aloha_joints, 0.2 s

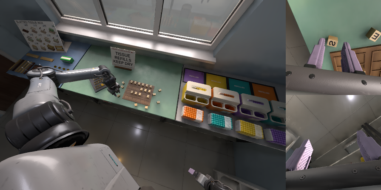R joints 8 71 -40 118 -71 -31 121, 280 -369 887, 0 0 -100, 0 100 0, 94. L joints -10 70 -18 102 -66 -25 16, 296 473 861, 0 0 -100, 99 14 0, 36. Torso joints 542. Base. Head 45 66. Camera 202 42 1652, 29 29 -91, 71 -71 0
[-0.182, 1.230, -0.308, 1.787, -1.146, -0.434, 0.282, 0.38, 0.146, 1.235, -0.704, 2.059, -1.234, -0.547, 2.108, 1.00, 0.542, 0.000, 0.000, 0.000, 0.785, 1.151]

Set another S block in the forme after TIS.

[-0.171, 1.219, -0.324, 1.782, -1.142, -0.444, 0.231, 0.38, 0.146, 1.235, -0.704, 2.059, -1.233, -0.547, 2.108, 1.00, 0.542, 0.000, 0.000, 0.000, 0.784, 1.152]
